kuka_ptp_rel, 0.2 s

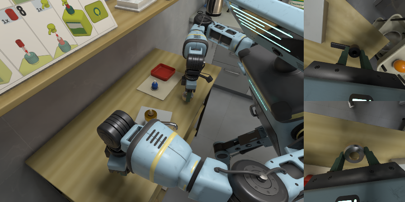R joints 130 52 -102 134 -89 83 -92, 378 -200 40, 0 0 -100, 12 99 0, 58. L joints 137 27 -105 62 -75 90 -154, 649 236 129, 0 0 -100, 12 99 0, 33. Torso joints 345. Base. Camera 559 495 698, 1 -70 -71, -100 -2 0

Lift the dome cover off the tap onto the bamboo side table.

R: PTP_REL {A1 -2.99, A2 -0.14, A3 -1.47, A4 -0.30, A5 -3.66, A6 -1.50, A7 0.23}
R: GRIP(48.0)
L: PTP_REL {A1 -0.69, A2 -0.04, A3 -0.17, A4 0.00, A5 -0.13, A6 -0.47, A7 0.00}
L: GRIP(0.0)
SET_torso({t1 5.0})
